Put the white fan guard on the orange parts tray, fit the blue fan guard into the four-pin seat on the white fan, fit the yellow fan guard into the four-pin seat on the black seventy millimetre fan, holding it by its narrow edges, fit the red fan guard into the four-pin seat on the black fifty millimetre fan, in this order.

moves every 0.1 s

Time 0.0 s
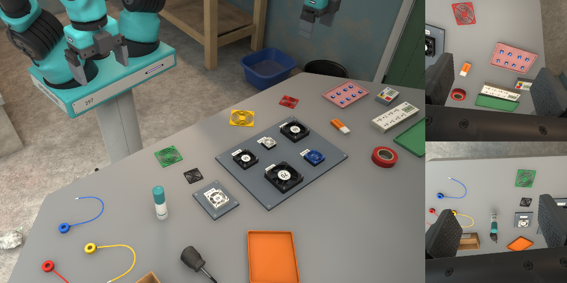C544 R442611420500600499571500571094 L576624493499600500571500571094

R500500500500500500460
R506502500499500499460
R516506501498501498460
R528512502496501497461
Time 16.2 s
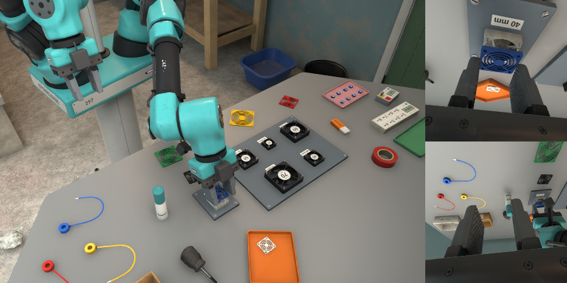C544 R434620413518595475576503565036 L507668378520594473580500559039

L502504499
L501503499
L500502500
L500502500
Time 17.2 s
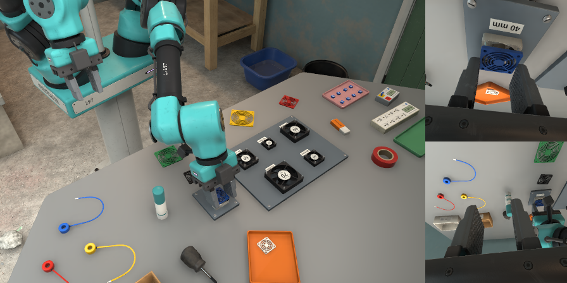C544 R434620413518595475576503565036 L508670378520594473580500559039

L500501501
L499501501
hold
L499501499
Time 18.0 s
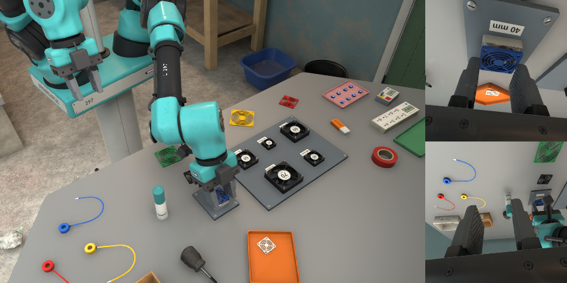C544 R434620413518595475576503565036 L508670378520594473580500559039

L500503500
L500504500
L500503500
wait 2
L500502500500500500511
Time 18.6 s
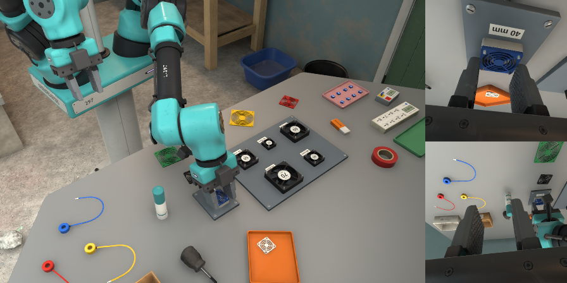C544 R434620413518595475576503565036 L508671378520594473580500559039

hold
hold
hold
L500497500
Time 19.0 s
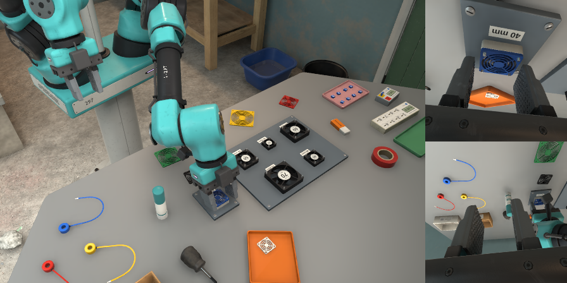C544 R434620413518595475576503565036 L508672378520594473580500559050

L500493500
R504502502500497501540 L499487501
R511504505499492503540 L498479503
R518506508497488504540 L499470510
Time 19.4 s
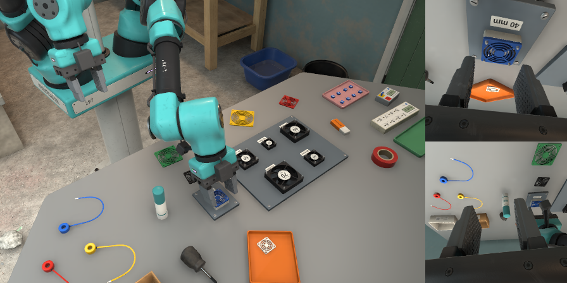C544 R436621414517595476572505569047 L507666379520594473581500559050

R521507510496485505537 L503463520
R524508512496483506500 L510464531501500501500
R525508512497483506500 L517473541
R525508511497483506500 L521482546502499502500
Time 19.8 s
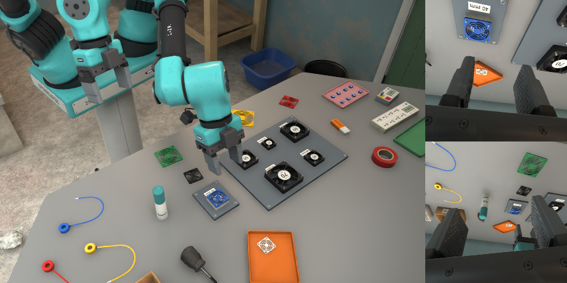C544 R445624418515595474556513582079 L510653389519594474580500559050

R524508511497483507500 L522486548
R524509511497483507500 L523487548502499502500
R524509511497484506500 L523487547502499502500
R524508511497484506500 L523488546
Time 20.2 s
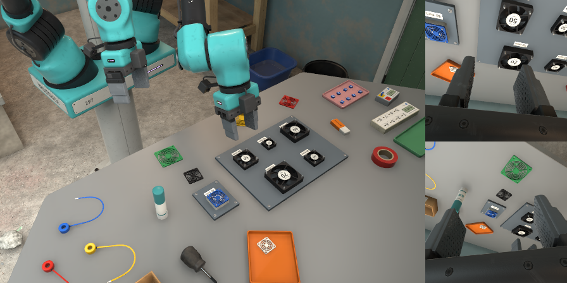C544 R457628423512596473528523593084 L521646413517596476580501561050

R524507511497483506500 L523488547502499501500
R524508511497483506500 L523488548502499502500
R525509512497483506500 L523487548502499502500
R524508511498484506500 L523487547502499501500
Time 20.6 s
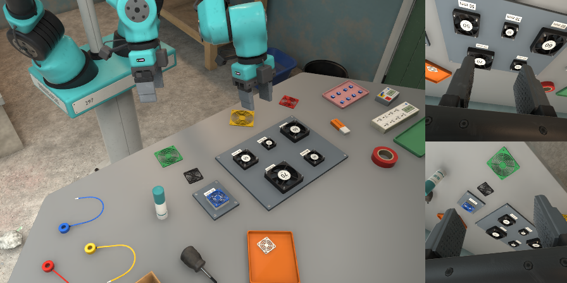C544 R468632428510595472501528596084 L531641433515596478579501562050

R525508511498483507500 L524487548502499501500
R525509511498483507500 L523487548502499502500
R525509512498483507500 L523488548
R524508511498483507500 L523487548502499501500
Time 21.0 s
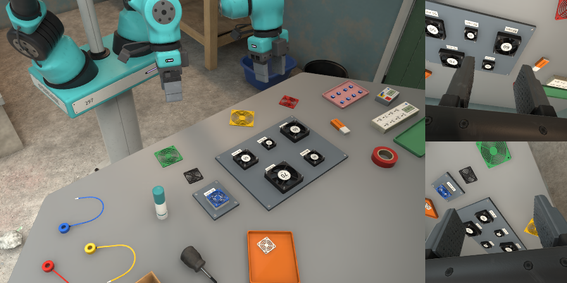C544 R479636433507595471473530592084 L542635455514597480578502562050

R524508511498483507500 L523488547502499501500
R524508511498484507500 L523487547502499501500
R525508512498483507500 L524487548502499502500
R525508511499483506500 L523488548502499502500
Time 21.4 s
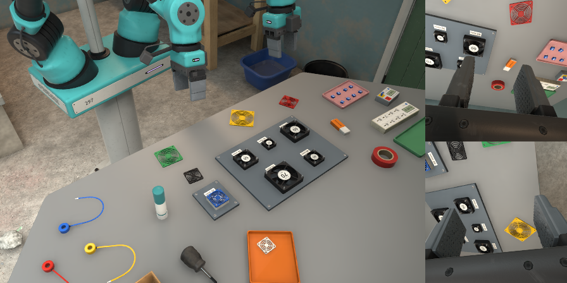C544 R489639438504595470448528581084 L552629475512598483577502564050

R525508511499483507500 L524488548502499501500
R524508511499484507500 L522487546502499501500
R524509512499484507500 L521488544502499501500
R524509511499483507500 L517490536
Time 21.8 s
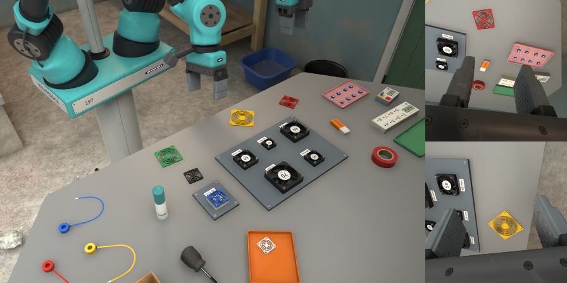C544 R500643443501595469427522564084 L562624495511598485576502565050

R525508511499483507500 L513494526501499501500
R525508511499483507500 L508496515
R525508512499483507500 L503498506
R524509511499484507500
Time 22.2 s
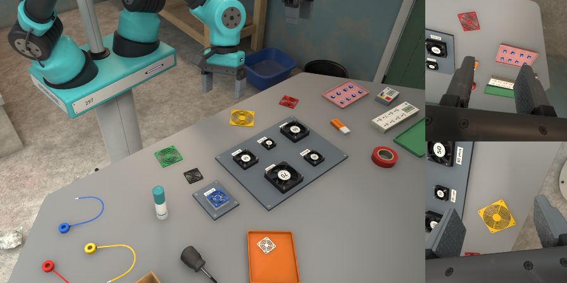C544 R511646448499595467410513543084 L565622503510599486576502565050

R524512511500484507500
R523516511500484507500
R522520510500485507500
R517523508500489505500
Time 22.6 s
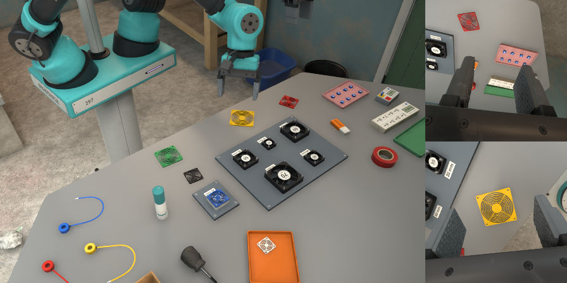C544 R521653452496594467402503520084 L565622503510599486576502565050

R510525505500493503500
R504524502
R502524500500499500500
R500521500
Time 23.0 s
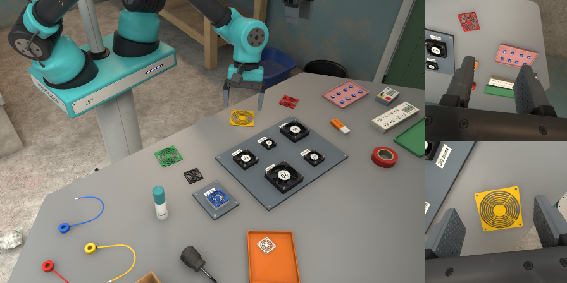C544 R524662454495594466401500514084 L565622503510599486576502565050

R500518500
R500512500
R500506500
hold
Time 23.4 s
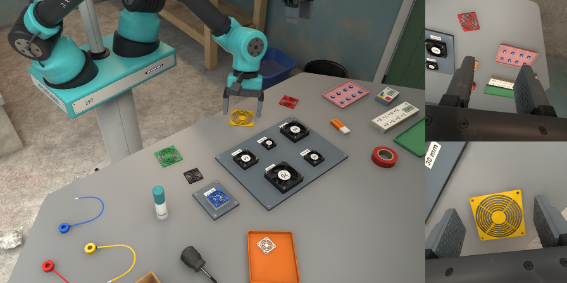C544 R524669454495594466401500514084 L565622503510599486576502565050

hold
R500506500499499500500
R500512500
R500513500
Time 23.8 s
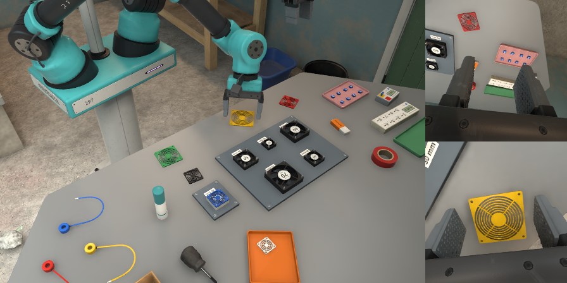C544 R524672454496594466401500513084 L565622503510599486576502565050

R500510500
R500507500
hold
R500501500
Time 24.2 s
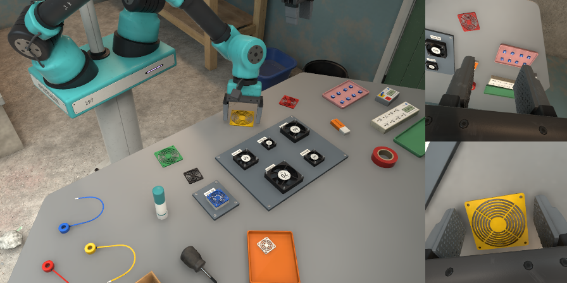C544 R524675454496594466401500513084 L565622503510599486576502565050

R500500500500500500479
hold
hold
hold
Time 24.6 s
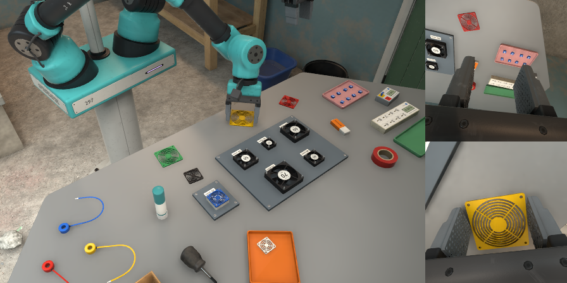C544 R524675454496594466401500513069 L565622503510599486576502565050

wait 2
R500500500500500500492
R500498500
R500494500
R500485499
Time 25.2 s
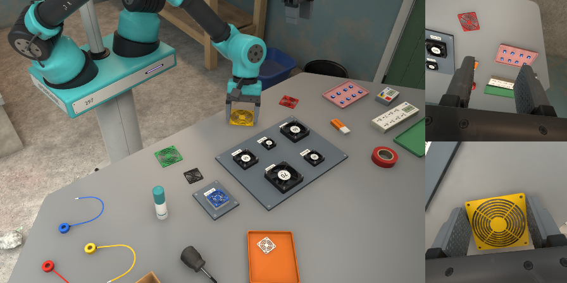C544 R524674454496594466401500513069 L565622503510599486576502565050

R501477497500499500500
R505469489501496500500
R510466479501491501500
R515475466501487500500
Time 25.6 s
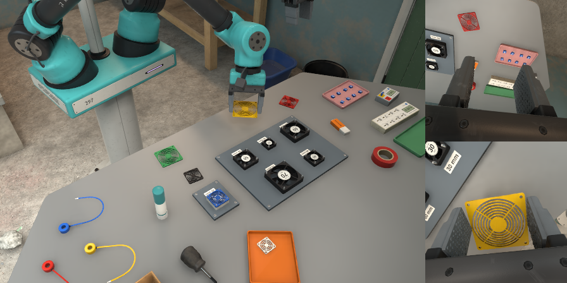C544 R526661449498594466400500506069 L565622503510599486576502565050

R518489457501484500500
R519497453501483500500
R520499453501482499500
R520500453500482499500
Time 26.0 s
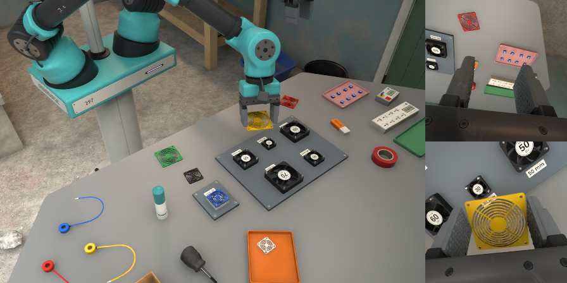C544 R534658429506595469402500480069 L565622503510599486576502565050

R520501454500482499500
R520500453499482499500
R520500453499482499500
R519502456499483499500
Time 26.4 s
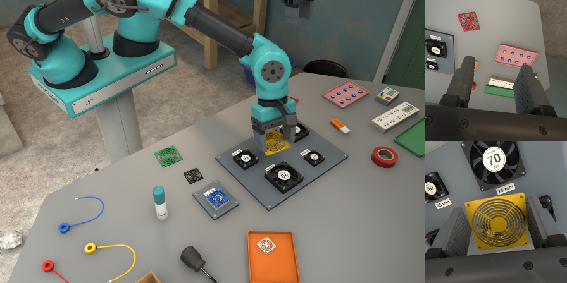C544 R541658411514595471409500458069 L565622503510599486576502565050

R517505460498485499500
R512510473498490499500
R507515485499495499500
R503515494
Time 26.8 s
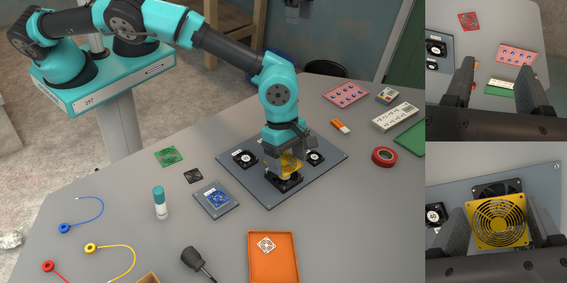C544 R548662396520594472419500441069 L565622503510599486576502565050

R501513499500499500500
hold
R500502500
hold
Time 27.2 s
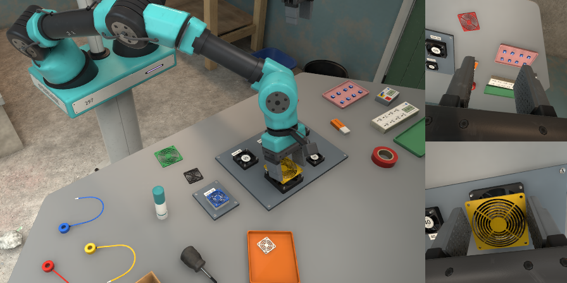C544 R548666396520594472420500441069 L565622503510599486576502565050

hold
R500500499
R501501497
R502502496
R502502496499500499500
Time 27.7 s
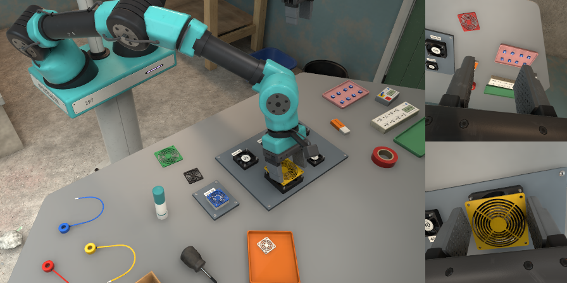C544 R548666395520594472420500441069 L565622503510599486576502565050

R501502497
R500502498
R500503500
R500502500
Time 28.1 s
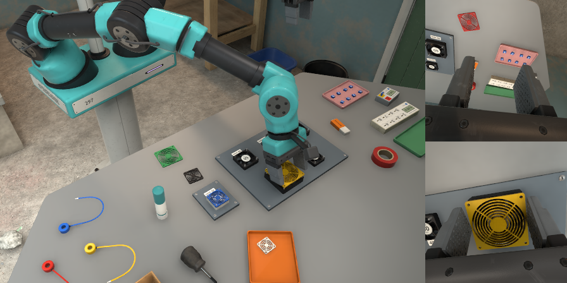C544 R549667394521594472420500441069 L565622503510599486576502565050

R500502500
hold
R500501500
R500501501
hold
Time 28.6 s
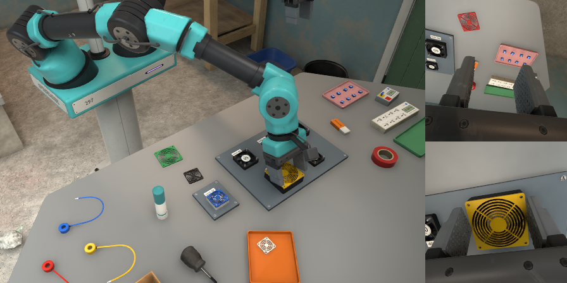C544 R549668394521594472420500441069 L565622503510599486576502565050

R499501500
R499501499
R500501499
R501501500
hold
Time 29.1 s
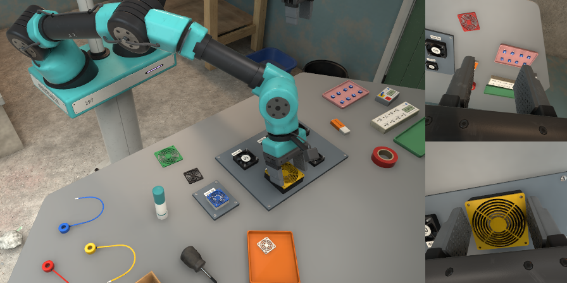C544 R549668394521594472420500441069 L565622503510599486576502565050

R500501501
hold
R499500501
R500501500
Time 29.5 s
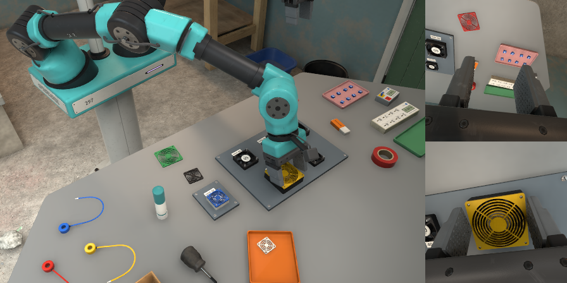C544 R549668394521593471420500440069 L565622503510599486576502565050

R500503500
R500504500
R500503500
R500502500
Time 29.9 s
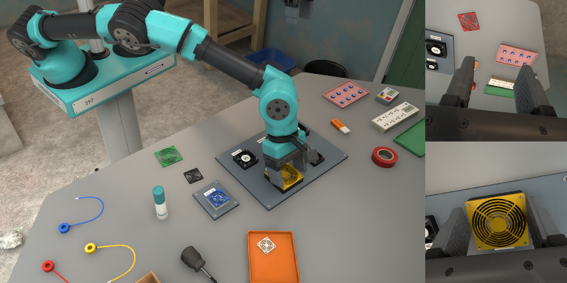C544 R549669394521594471420500440069 L565622503510599486576502565050

hold
hold
R500500500500500500500
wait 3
R500500500500500500511 L499509496501499502514
L498519491503497504500
R500497500 L497528487504495506500
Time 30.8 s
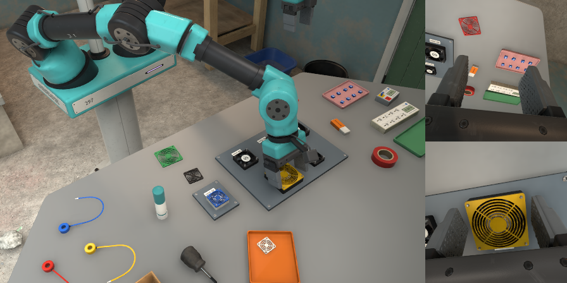C544 R549669394521594471420500440080 L565627501506599489574503568064

R500492500 L496534483505493507500
R498484502501500500500 L496538482506493507500
R494477504 L495537482506493507500
R486467506501502500500 L495537482506493508500
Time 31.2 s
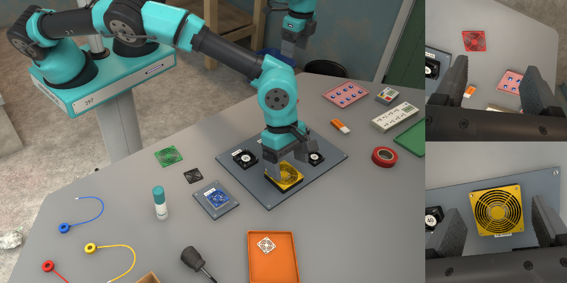C544 R548663395521594472420500441080 L563642494497600497567504575064

R476463507502505499500 L495537482506493508500
R465467509503509498500 L495538482506493507500
R455476510504511499500 L495538482507493506500
R450481510505512499500 L495537482507493506500
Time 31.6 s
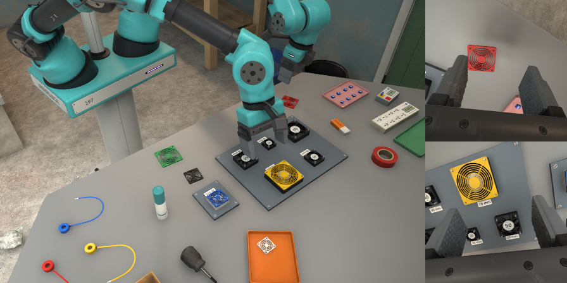C544 R530648399519595474412505453080 L560660485485599507556502583064

R449484510505513498500 L496534483506493506500
R450486510505513498500 L497527487505494505500
R449486509505513499500 L498519491504496503500
R448486509505513499500 L499509495
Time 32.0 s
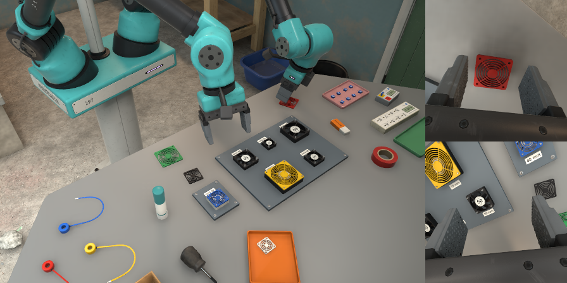C544 R508642404518596477405511471080 L559671480478597513550500587064

R449486509505514499500
R449485510505514499500 L500500500500500500500
R450486510504513499500
R450486509504513499500
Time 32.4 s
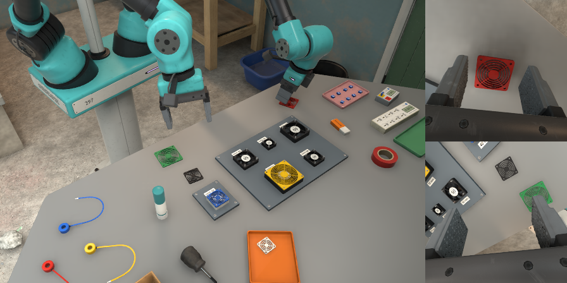C544 R486635408516597479401514492080 L559671480478597513550500587064

R448486509505513500500
R449486509505513500500
R450485509504513500500
R450485509504514500500
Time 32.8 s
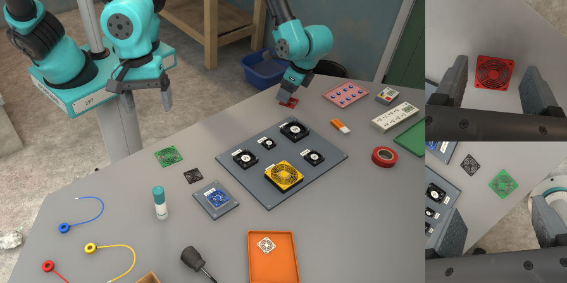C544 R464629412513598482402515512080 L559671480478597513550500587064

R451486509504513499500
R453487509504512499500
R458488508503511500500
R468490506503509501500
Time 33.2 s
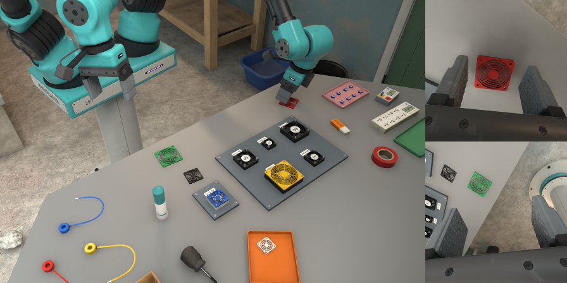C544 R444623416512598485406516530080 L559671480478597513550500587064

R478493504502506501500
R489497502501503500500
hold
hold
hold
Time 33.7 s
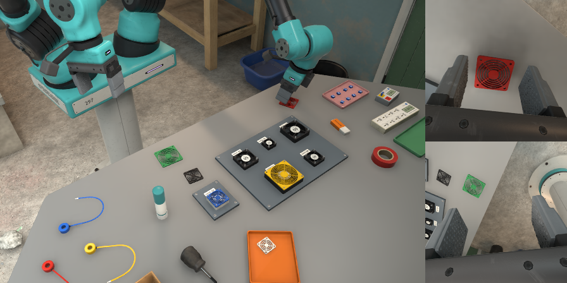C544 R440622417511598486407515534080 L559671480478597513550500587064

hold
L500505500500500501500
L500510500
L500512500
L500509500
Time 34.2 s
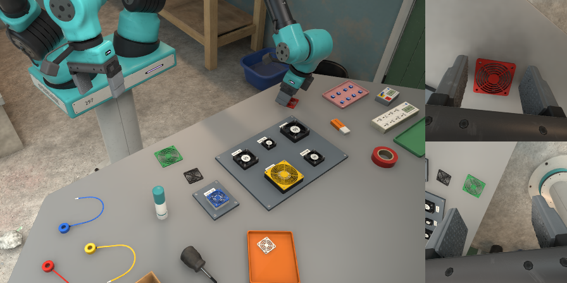C544 R440622417511598486407515534080 L559674480477596513550500587064

L500506500
L500503500
hold
hold
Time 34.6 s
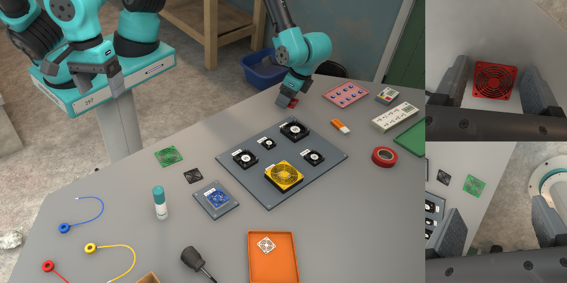C544 R440622417511598486407515534080 L559676480477596513550500587064

L500500500500500500479
hold
hold
hold
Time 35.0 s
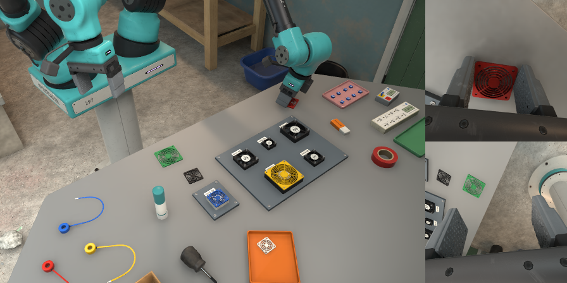C544 R440622417511598486407515534080 L559676480477596513550500587049

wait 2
L500499500500500500492
L500496500
L500489500
L499480499
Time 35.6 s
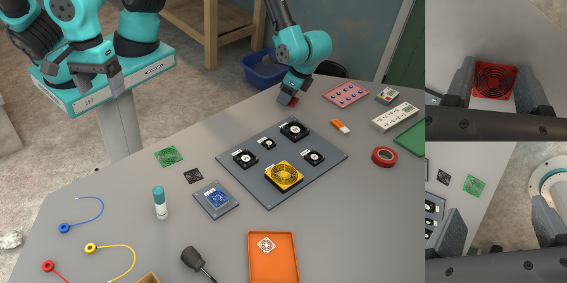C544 R440622417511598486407515534080 L559674480477596513550500587049

L496471493500501500500
L490465483500503500500
L484470472500505500500
L478482462500507500500
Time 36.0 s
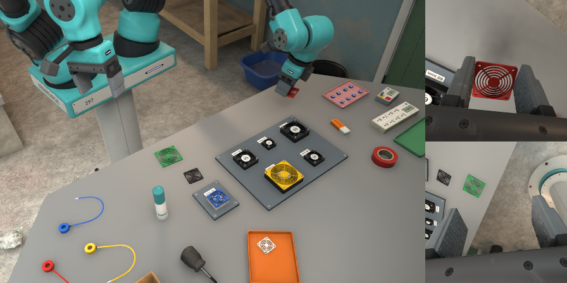C544 R440622417511598486407515534080 L555660473478597514554500584049

L475494457500508500500
L473498454500509500500
L472500453500509500500
L473501454500508500500
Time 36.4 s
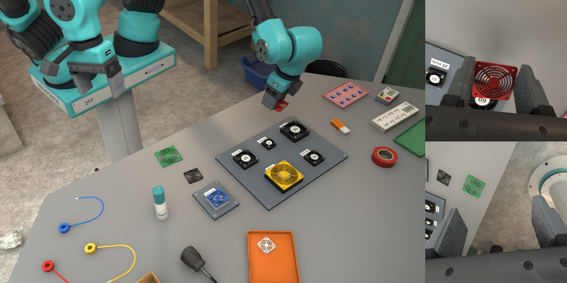C544 R440622417511598486407515534080 L543658453480597517564500577049

L473501454500509500500
L474501455500509500500
L474500454500508500500
L473500454500508500500
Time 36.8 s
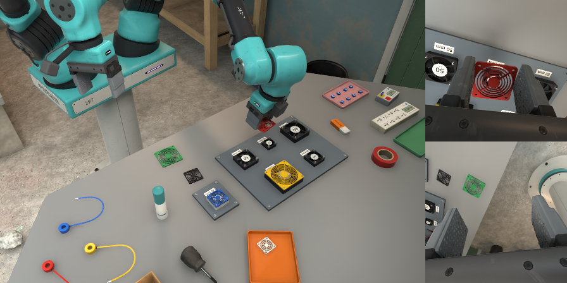C544 R440622417511598486407515534080 L533659435482596519573500569049

L476503458499508500500
L479509463500507500500
L486513475500504500500
L492516487500502500500
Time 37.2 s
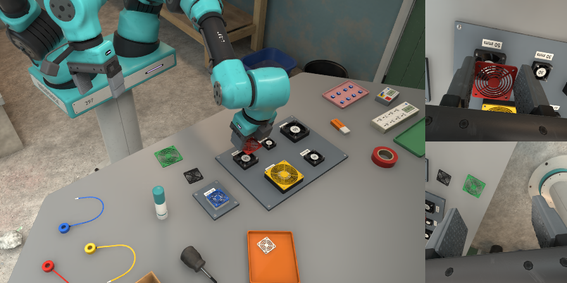C544 R440622417511598486407515534080 L522662417484596521580500560049

L499516497
L500515500
L501510500
L500504500
